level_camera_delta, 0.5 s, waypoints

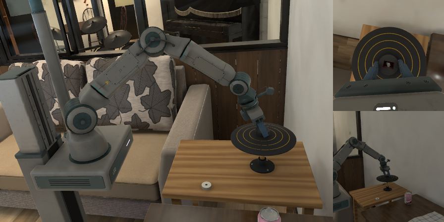R 308 603 1018, 38 92 1, 5 -1 -100, 55. Base. Camera 1519, -5 42 90, 99 12 0

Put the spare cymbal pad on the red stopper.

R500507500500500500519
